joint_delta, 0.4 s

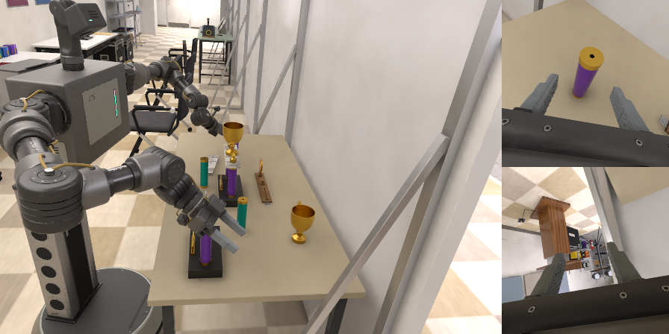R joints 86 52 -92 116 -59 -54 -34, 638 -335 234, 82 -10 -57, 13 99 0, 60. L joints 77 86 -109 119 -32 -67 -35, 440 629 130, 55 61 -57, 74 -67 0, 75. Torso joints 727. Base. Camera 720 -1021 786, -8 89 -45, 99 12 7

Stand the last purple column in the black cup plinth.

R500500500500499500501500 L494493495477534512474500
